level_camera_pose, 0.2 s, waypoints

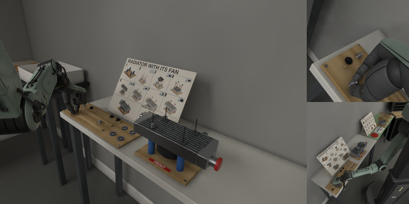R -376 425 868, 0 100 0, 36 0 93, 0, tips 20 42 148, 22 69 150, 8 52 82, -14 49 73. Base. Camera 445, 1 39 92, 100 -4 0
R406606467500600500536500593000t500500500i500500500m500500500r500500500 B500500500

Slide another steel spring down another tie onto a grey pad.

R407600467t501506498i501494498m500500498r500501498 B499500500
